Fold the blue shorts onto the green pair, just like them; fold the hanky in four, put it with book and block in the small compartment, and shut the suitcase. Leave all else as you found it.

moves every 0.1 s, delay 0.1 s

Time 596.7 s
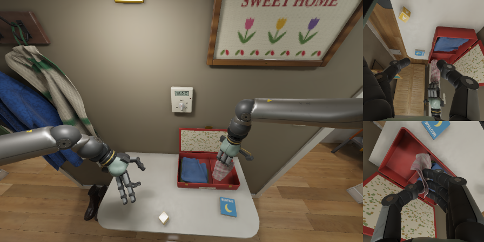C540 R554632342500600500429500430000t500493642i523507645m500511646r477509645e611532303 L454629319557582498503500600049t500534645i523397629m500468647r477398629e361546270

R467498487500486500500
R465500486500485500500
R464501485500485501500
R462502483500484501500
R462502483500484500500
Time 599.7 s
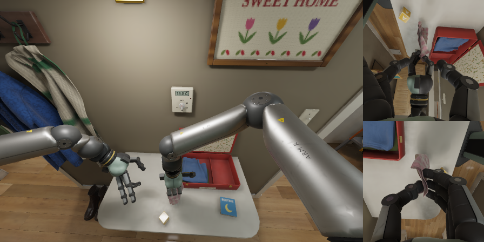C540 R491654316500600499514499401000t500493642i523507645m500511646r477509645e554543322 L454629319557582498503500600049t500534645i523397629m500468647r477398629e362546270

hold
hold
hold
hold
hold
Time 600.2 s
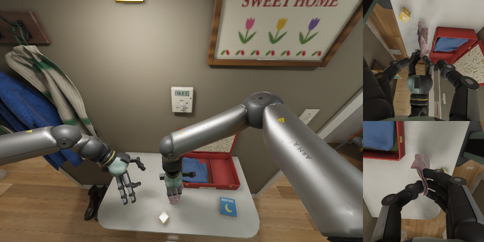C540 R491654316500600499514499401000t500493642i523507645m500511646r477509645e554543322 L454629319557582498503500600049t500534645i523397629m500468647r477398629e362546270

hold
hold
hold
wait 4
R504507497501499501500
R508514495501498502500
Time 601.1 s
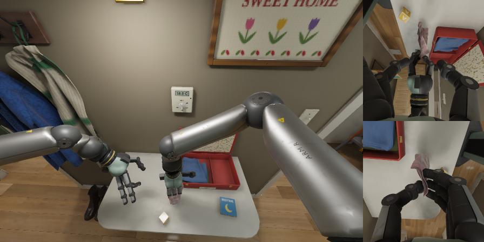C540 R491654316500600499514499401000t500493642i523507645m500511646r477509645e554543322 L454629319557582498503500600049t500534645i523397629m500468647r477398629e362546270

R511517494501497502500
R514518493502497503500
R516519491503496505500
R518519490504495506500
R520518489505493507500
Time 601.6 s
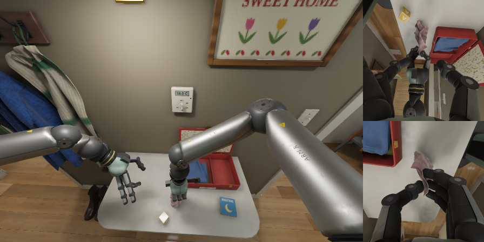C540 R497663314495600502519503402000t500493642i523507645m500511646r477509645e561549322 L454629319557582498503500600049t500534645i523397629m500468647r477398629e362546270

R522518487506492509500
R523518487506492510500
R523517487507492510500e551527487
R523516488507491509500e558534480
R523516487508491509500e560536472
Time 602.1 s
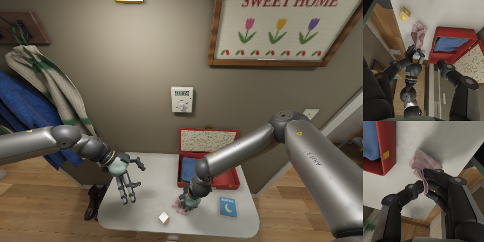C540 R507673308478597511531517407000t500493642i523507645m500511646r477509645e582558319 L454629319557582498503500600049t500534645i523397629m500468647r477398629e362546270

R522516488508491509500e559531467
R521515488509491509500e556530460
R520513488509491509500e553527455
R520512489509492509500e547522453
R519512489510492508500e541520452
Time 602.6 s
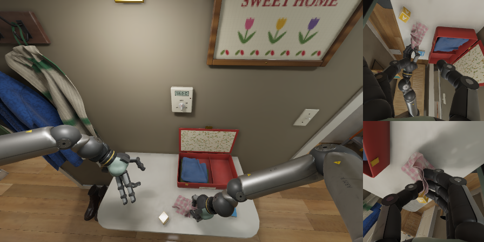C539 R518681302461590519541536416000t500493642i523507645m500511646r477509645e612575301 L454629319557582498503500600049t500534645i523397629m500468647r477398629e361546270

R518512490510492508500e532517455
R516511491509493508500e525514459
R515509492509494507500e520512463
R514508492509494506500e516510466
R513508493509494506500e512508471
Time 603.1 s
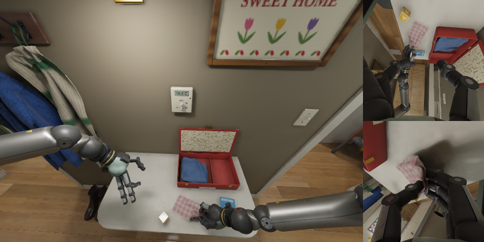C539 R527687298446579527544555429000t500493642i523507645m500511646r477509645e629584278 L453629319557582498503500600049t500534645i523397629m500468647r477398629e361546270

R511507493508495506500e508506477
R510506494508496505500e506505483
R509505495507496504500e504504486
R507504495506497504500e503504488
R504502497e502502493
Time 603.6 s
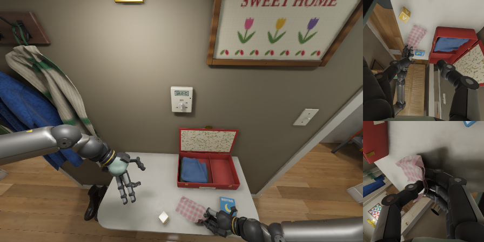C539 R533691295436569532544568442000t500493642i523507645m500511646r477509645e633587267 L453629319557582498503500600049t500534645i523397629m500468647r477398629e361546270

hold
hold
hold
hold
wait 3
R495494502498501498500
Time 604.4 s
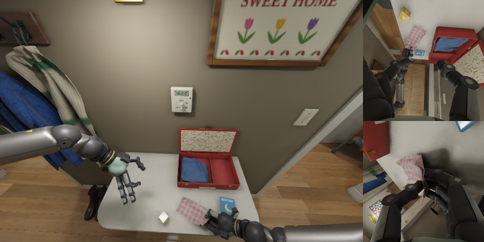C539 R534691295434567534544571444000t500493642i523507645m500511646r477509645e634588265 L454629319557582498503500600049t500534645i523397629m500468647r477398629e361546270

R489488505495503497500
R487484507493504496500
R487482507492504495500
R487480508492505495500
R488480508492506495500
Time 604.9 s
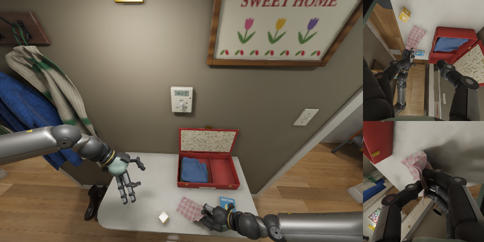C539 R528684298441575530544561435000t500493642i523507645m500511646r477509645e633586269 L454629319557582498503500600049t500534645i523397629m500468647r477398629e361546270

R488478508491506494500
R489476508491506493500
R490474509491507493500
R490472509490508492500
R491471509490508492500e473480545
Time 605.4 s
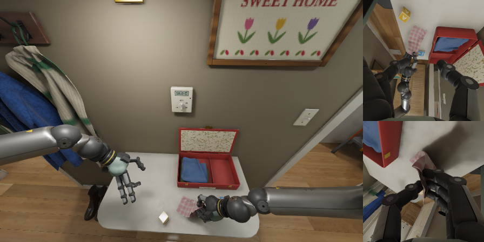C539 R522672302453585524542545421000t500493642i523507645m500511646r477509645e629581280 L454629319557582498503500600049t500534645i523397629m500468647r477398629e361546270

R492469510490509491500
R493469510490510491500
R495469511490511491500
R499469512490511491500
R504467514491512491500
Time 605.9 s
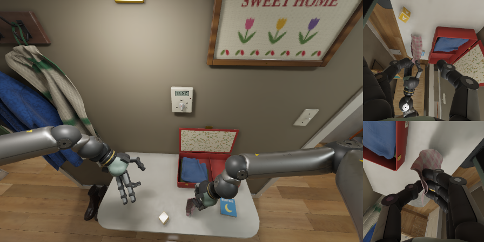C540 R519656308471595515532524408000t500493642i523507645m500511646r477509645e613569302 L454629319557582498503500600049t500534645i523397629m500468647r477398629e361546270

R509466515491514491500i500499500e479463519
R512466516491514491500e482458514 Le500502501
R515468518492515491500m500496499r500499500e487453509
R517473518493515493500e489454503
R520479519495516495500e498464497
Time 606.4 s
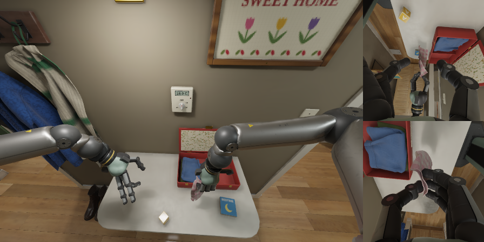C540 R525639318490599505509506401000t500493642i523506645m500511646r477509645e603548311 L454629319557582498503500600049t500534645i523397629m500468647r477398629e361546269

R522484520496516496500t500503499e500473495
R525487521497517497500e505481493
R528489522498517498500e510487491
R530491522498517498500e511486490
R531492523499516498500e509487491
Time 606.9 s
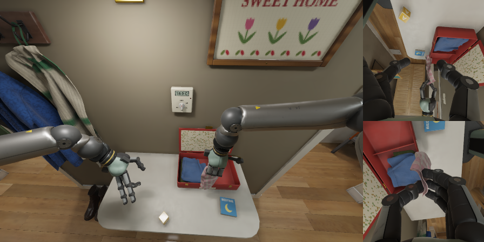C539 R538632330497600501478500402000t500493642i523506645m500511646r477508645e605534308 L454629319557582498503500600049t500534645i523397629m500468647r477398629e361546270

R530493523500516498500e509493492
R529494523500516499500e509499493
R527495524500516499500e507499495
R526496524499516499500
R522497524500515499500
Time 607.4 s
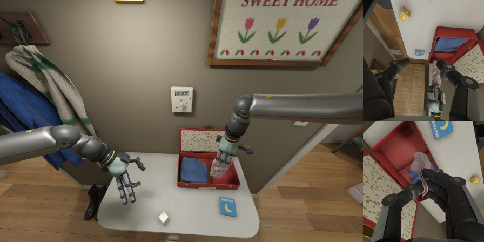C539 R553628343500600500450500413000t500493642i523506645m500511646r477508645e610530303 L454629319557582498503500600049t500534645i523397629m500468647r477398629e361546270

R519497524500514499500
R517497525500513499500
R516498524500512500500
R515498524500512500500
R514498523501511500500
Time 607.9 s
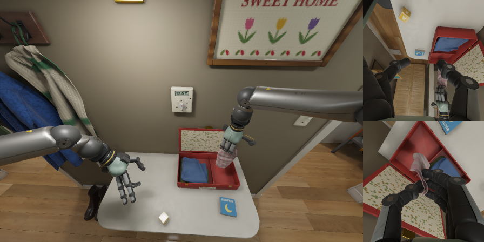C540 R563627357500600499430499429000t500493642i523506645m500511646r477508645e609531305 L454629319557582498503500600049t500534645i523397629m500468647r477398629e361546269

R512499522501510500500
R511499521501510500500
R510499520501510500500
R509499518501508500500
R506499510500504500500
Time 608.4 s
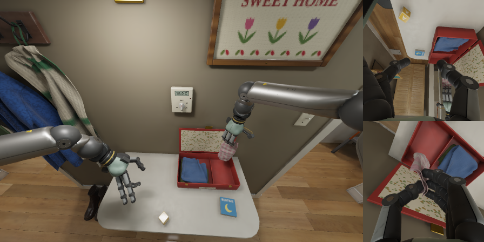C540 R568627370500600500417500444000t500493642i523506645m500511646r477508645e604533308 L454629319557582498503500600049t500534645i523397629m500468647r477398629e361546269

hold
hold
hold
hold
hold
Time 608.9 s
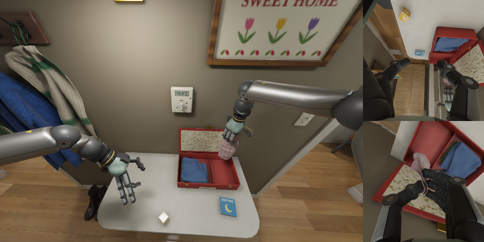C540 R569627372500600500416500445000t500493642i523506645m500511646r477508645e603533309 L454629319557582498503500600049t500534645i523397629m500468647r477398629e361546269

hold
R501499499
hold
hold
hold
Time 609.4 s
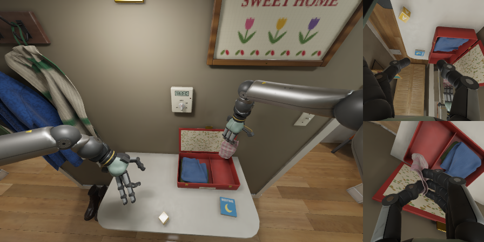C540 R569627372500600500416500445000t500493642i523506645m500511646r477508645e603533309 L454629319557582498503500600049t500534645i523397629m500468647r477398629e361546269

hold
R501503499e497502501 L501502499e501503502
R501509499e497508501 L501509499e501509502
R500517499e498518502 L500517499e501517502
R500522499e498522502 L500522499e501520503
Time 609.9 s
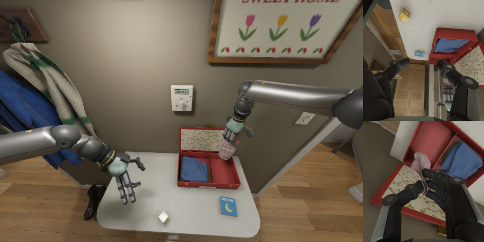C539 R569627372500600500416500445000t500493642i523506645m500511646r477508645e603532309 L454629319557582498503500600049t500534645i523397629m500468647r477398629e361545270

R501526498e498525502 L500526499e501521504
R501524498e498524502 L501524499e501521503
R501521498e498523501 L501521499e501521502
R500520499e498522501 L501520499e501521502
R500521499e498523501 L500521498e501522502
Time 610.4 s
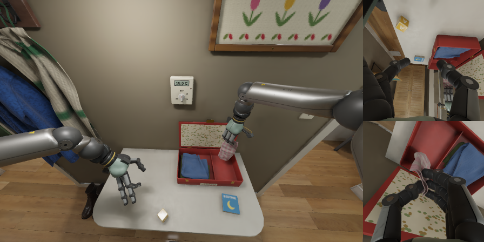C540 R569629372500600500416500445000t500493642i523506645m500511646r477508645e603532309 L454631319557582498503500600049t500534645i523397629m500468647r477398629e361545270

R501520499e498522501 L500519499e501521501
R501517499e498521501 L500516499e500521501
R501511498e498516501 L501511499e500517500
Le501507502
hold
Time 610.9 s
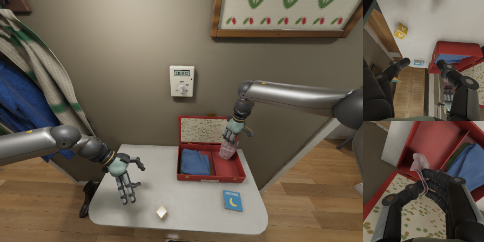C540 R570627372500600500416500445000t500493642i523506645m500511646r477508645e603532309 L454629319557582498503500600049t500534645i523397629m500468647r477398629e361545269

R500499499
hold
hold
L500500499
hold
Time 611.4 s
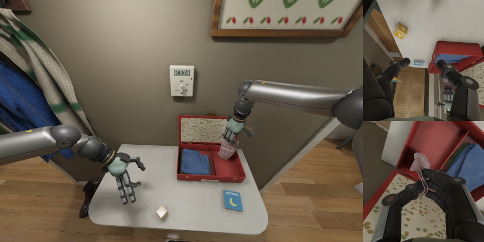C540 R569627372500600500416500445000t500493642i523506645m500511646r477508645e603533309 L454629319557582498503500600049t500534645i523397629m500468647r477398629e361546269

hold
hold
R500506495501500500500
R500514491502499500500
R500519488503498500500
R500519486503497500500
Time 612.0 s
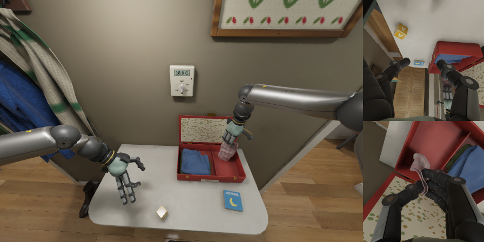C540 R569631369500600501417501444000t500493642i523506645m500511646r477508645e605534308 L454629319557582498503500600049t500534645i523397629m500468647r477398629e361546269

R500518484504495500500
R500519481505494500500
R499519477507492499500
R499518476507489498500
R500517476506487498500
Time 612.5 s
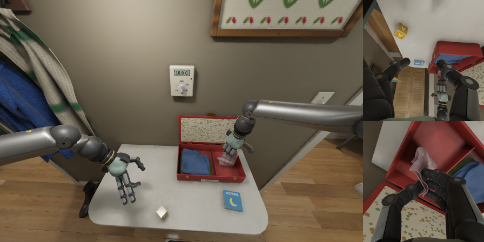C540 R569642360501599511424508435000t500493642i523506645m500511646r477508645e613539303 L453629319557582498503500600049t500534645i523397629m500468647r477398629e361546269

R500515477505487498500
R499512479503487499500e509502492
R499509482501487498500
R499507484500487498500
R500507484500488498500
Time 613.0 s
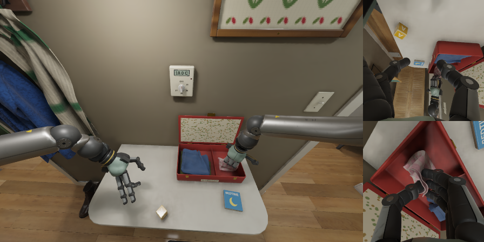C539 R568649350501598517443515419000t500493642i523506645m500511646r477508645e620541298 L453629319557582498503500600049t500534645i523397629m500468647r477398629e361546270

R500506485500488498500
R500505486500488498500
R500504488500488498500e504506497
R500503490500489498500e504510497
R500502492500490498500e503507498
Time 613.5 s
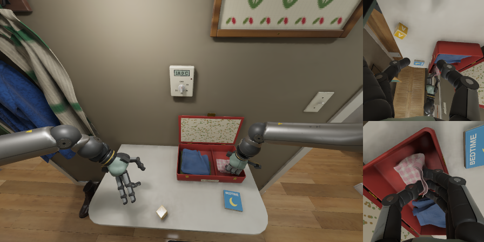C539 R568652343500598517463516409000t500493642i523506645m500511646r477508645e622543296 L454629319557582498503500600049t500534645i523397629m500468647r477398629e361546270

R500502493500490498500
R500500494500491498500
R500500495500492499500
hold
hold
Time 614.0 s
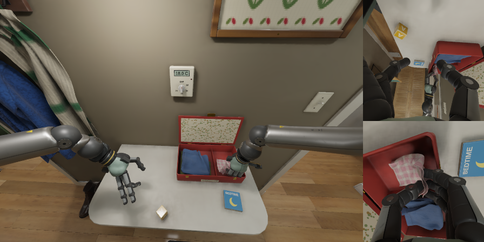C539 R568653340500598517479517404000t500493642i523506645m500511646r477508645e624545295 L454630319557582498503500600049t500534645i523397629m500468647r477398629e361546270

R500499499500500500500
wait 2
R501500502498499500500
R501500506497498500500
R500500509496498500500
R500500510495497500500
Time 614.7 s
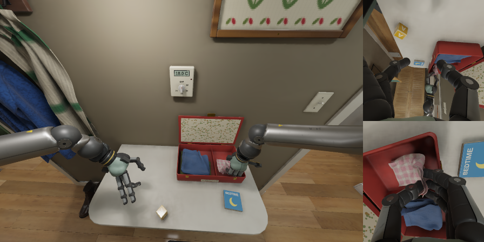C539 R568653342500599515480515403000t500493642i523506645m500511646r477508645e623545296 L453630319557582498503500600049t500534645i523397629m500468647r477398629e361546270

R501501510495497499500
R501502511494497500500
R500502512494497500500
R500503513494497500500
R500504513493497500500
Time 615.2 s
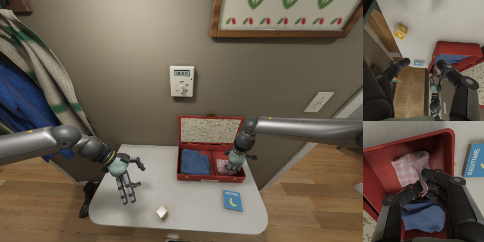C539 R568654348500600505486504401000t500493642i523506645m500511646r477508645e616545301 L453630319557582498503500600049t500534645i523397629m500468647r477398629e361546270

R501505514492497501500
R501507514493497501500
R501509513493497500500
R501511512493498500500
R501511512493499500500
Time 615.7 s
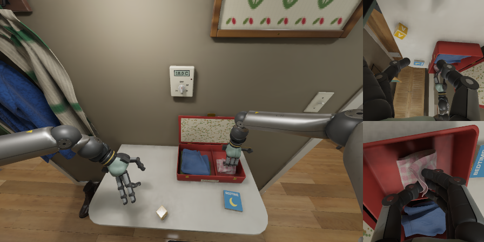C540 R568658355499600490491490401000t500493642i523506645m500511646r477508645e606547309 L453630319557582498503500600049t500534645i523397629m500468647r477398629e361546270

R501511510493499501500
R500512510494499501500
R501513508495500500500
R501513507496500500500
R501512505497500500500
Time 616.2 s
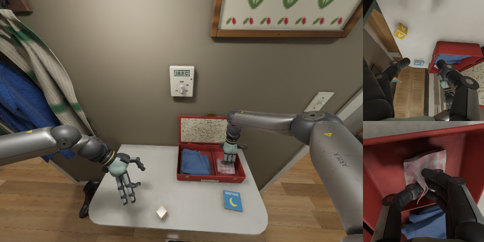C540 R569665361499598478493478403000t500493642i523506645m500511646r477508645e591554316 L454630319557582498503500600049t500534645i523397629m500468647r477398629e361546269

R501510504497500500500
R501505502
hold
hold
hold
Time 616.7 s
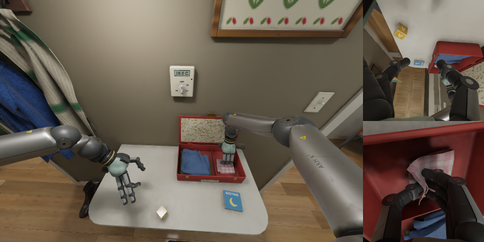C540 R569669363499596474493474404000t500494642i523506645m500511646r477508645e583560319 L454630319557582498503500600049t500534645i523397629m500468647r477398629e361546269

R501499499502500500500
R500499499503500500500t500500501i500501501m500497499r500501500
R501499499503500500500t500493502i500507502m500502500r500505501
R501499499502500500500t500493502m500501500r500504501
R501498500502500500500t500490502i500508501m500505500r500506501
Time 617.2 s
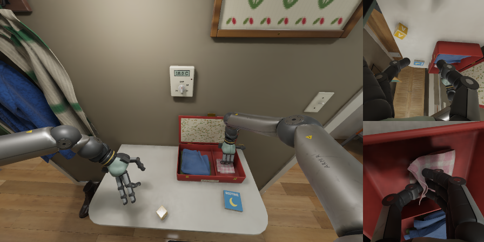C540 R569669363499597477493477403001t500492643i523508646m500511646r477510645e586559318 L454630319557582498503500600049t500534645i523397629m500468647r477398629e361546269

R500498500503500500500t500495502i500503501m500502501r500502501
R500499499503500500500t500494501i500504500m500504501r500504501
R501499499503500500500t500498500i500502500m500502500r500502500
R501499499503500500500t500495500i500505500m500504500r500505500
R501498500503500500500t500499500i500501500m500501500r500501500
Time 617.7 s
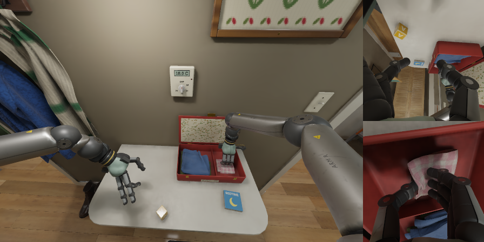C540 R569669364499598481493481402015t500483645i523515647m500516647r477515647e590557317 L454630319557582498503500600049t500534645i523397629m500468647r477398629e361546269

Rt500496500i500503500m500503500r500504500
R500498499502500500500t500499500i500501500m500501500r500501500
R500499499503500500500t500495500i500504500m500505500r500504500
R501499500503500500500t500499500i500501500m500501500r500501500
R501499499503500500500t500496500i500504500m500504500r500504500
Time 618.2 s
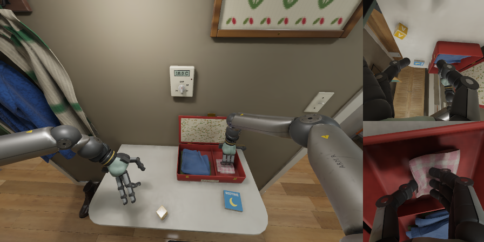C540 R569668364499599486493486401022t500480645i523519647m500519647r477519647e593556315 L454630319557582498503500600049t500534645i523397629m500468647r477398629e361546269

R501499499503500500500t500499500i500501500m500501500r500501500
R500499499502500500500t500496500i500504500m500504500r500504500
R501498500502500500500t500499500i500501500m500501500r500501500
R500493499503500500500t500496500i500504500m500504500r500504500
R501488499503501500500t500499500i500501500m500501500r500501500
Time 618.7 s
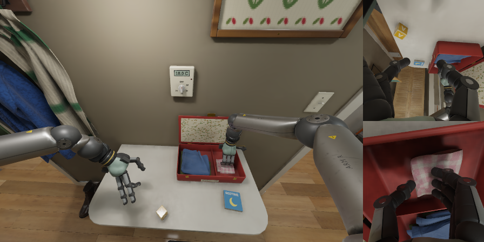C540 R569668365499600490493490401029t500476645i523523647m500523647r477523647e596555314 L454630319557582498503500600049t500534645i523397629m500468647r477398629e361546269

R501485499503501500500t500496500i500504500m500504500r500504500
R501483498503501500500t500499500i500501500m500501500r500501500
R500481498503501500500t500496500i500504500m500504500r500504500e506486496
R500478498502501500500t500499500i500501500m500501500r500501500
R500477495502501499500t500496500i500504500m500504500r500504500
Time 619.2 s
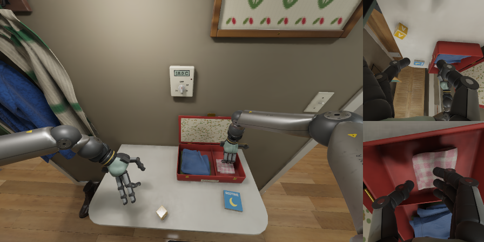C540 R569660365499600496491496400036t500473645i523526647m500526647r477526647e602549312 L453629319557582498503500600049t500534645i523397629m500468647r477398629e361546269

R500476492502501500500t500499500i500501500m500500499r500501500
R501478489502501500500t500496500i500504500m500503500r500503500
R500481487501501500500t500499500i500501500m500501500r500501500
R499484485t500496500i500504500m500504500r500504500
R499486484500501500500t500499500i500500499m500501500r500501500
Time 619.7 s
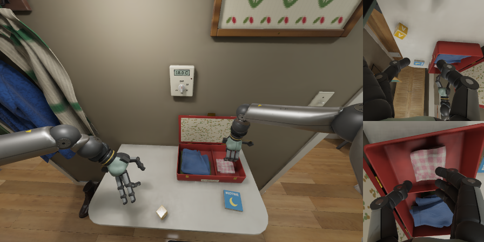C540 R569648361500600500490500401042t500469645i523530647m500529647r477529647e608542308 L453629319557582498503500600049t500534645i523397629m500468647r477398629e361546269

R499490483500501500500t500496500i500503500m500504500r500504500
R500492482500501500500t500499500i500501500m500501500r500501500
R500494482t500496500i500504500m500504500r500504500
R500496485t500493500i500507500m500507500r500506500
R499498491t500490500i500510500m500510500r500509500
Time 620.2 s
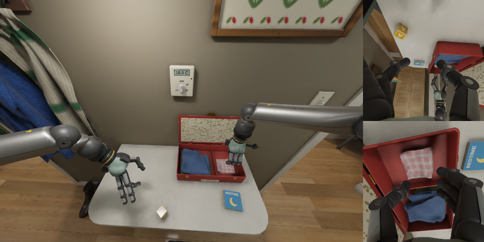C540 R568643352500600500488500401048t500467645i523532647m500532647r477533647e614539303 L454629319557582498503500600049t500534645i523397629m500468647r477398629e361546269

Rt500488500i500511500m500511500r500511500
R500499499t500488500i500511500m500511500r500512500
Rt500487500i500511500m500511500r500512500
Rt500489500i500510500m500510500r500510500
Rm500506500
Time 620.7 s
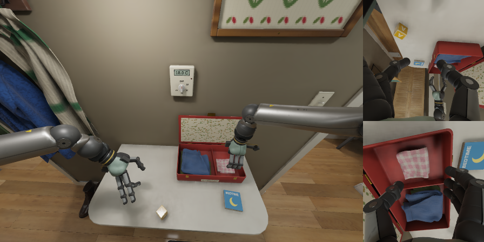C540 R568643350500600500488500401079t500452646i523548647m500548647r477548647e615539302 L454629319557582498503500600049t500534645i523397629m500468647r477398629e361546269

hold
Rt500500499i500499500m500499500r500499500
R500499493t500498500i500501500m500502500r500501500
R500500484500501500500t500499500m500501500r500500499
R499500478t500497500i500503500m500503500r500503500
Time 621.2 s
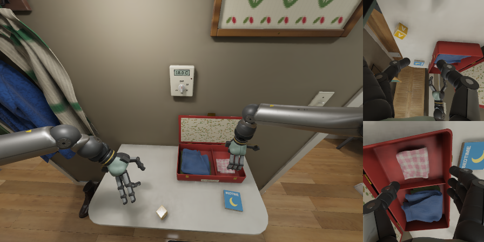C540 R568643349500600500488500401090t500445645i523553647m500553647r477553647e615539302 L454629319557582498503500600049t500534645i523397629m500468647r477398629e361546269

R499501475t500499500i500501500m500501500r500501500e509498492
R498502473t500497500i500503500m500503500r500503500
R499502472t500499500i500501500m500501500r500501500
R499504470500501500500t500497500i500502500m500502500r500502500
R499505470
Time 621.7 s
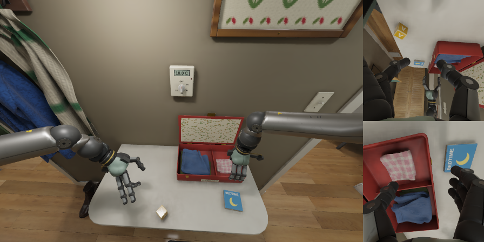C539 R567644336500600500487500401096t500443645i523556647m500556647r477556647e621539297 L454629319557582498503500600049t500534645i523397629m500468647r477398629e361546270

R498506469
R498507470
R498511470499501500500
R498515469499502500500e505509496
R499519472e503509498
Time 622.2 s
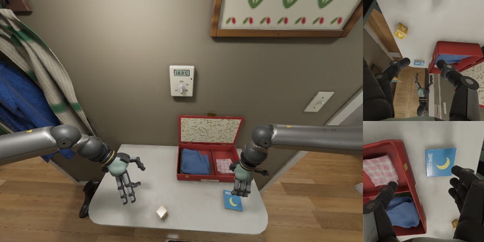C539 R566648321500600500486500401099t500441645i523557647m500557647r477557647e625542292 L453629319557582498503500600049t500534645i523397629m500468647r477398629e361546270

R499521479
R499523486499501500500
R500523492
R501522496
R500522497
